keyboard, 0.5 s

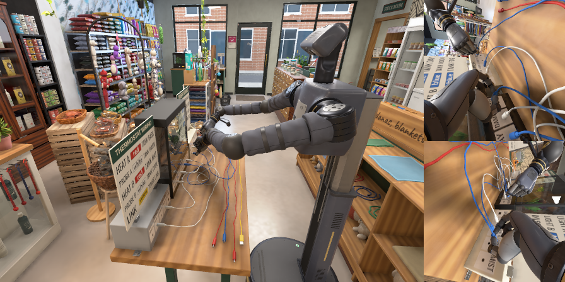R -69 569 1310, -65 76 6, -10 0 -100, 2, tips 18 35 106, 18 57 108, 7 46 63, -10 43 56, -22 42 51. L -95 573 1086, -64 77 5, -12 -4 -99, 1, tips 18 -35 107, 20 -57 108, 6 -46 62, -10 -44 55, -22 -43 50. Base. Camera 1526, 0 41 91, 100 0 0

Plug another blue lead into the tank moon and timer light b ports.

R> a14 f25 q3 j1 x2 L> a15 f23 w2 k6 x1
